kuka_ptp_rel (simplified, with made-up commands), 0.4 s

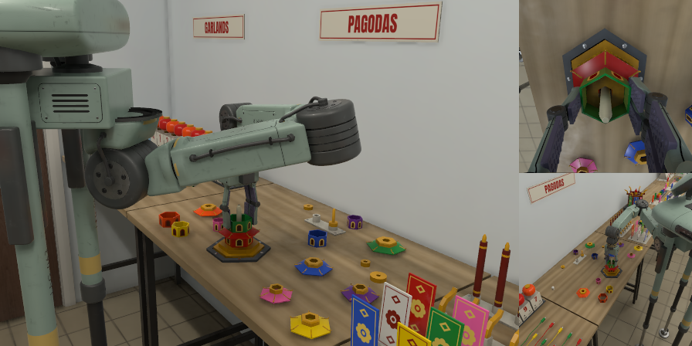R joints 18 103 -85 136 -78 84 -1, 431 259 83, 0 0 -100, 87 49 0, 54. Torso joints 617. Base. Camera 402 -844 507, 7 96 -27, 100 -7 1

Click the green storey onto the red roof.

PTP_REL {A1 -0.22, A2 0.22, A3 0.17, A4 -0.23, A5 0.46, A6 0.34, A7 0.00}
GRIP(66.5)
